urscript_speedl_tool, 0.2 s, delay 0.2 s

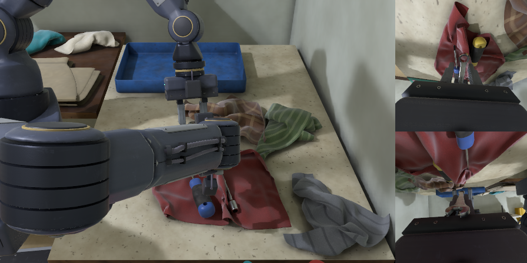R 2 509 694, -14 52 84, -99 0 -16, 13. L -8 531 734, 7 91 -42, 99 0 17, 34. Base. Camera 611, 0 59 81, 100 0 0

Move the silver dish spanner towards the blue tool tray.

speedl(in_tool([0.000, 0.000, 0.000, 0.00, 0.00, 0.00]), a=5) # right
rq_move(254) # right
speedl(in_tool([-0.001, 0.003, -0.007, -0.01, 0.00, 0.03]), a=5) # left
rq_move(176) # left
set_base([0.000, 0.000, 0.00])
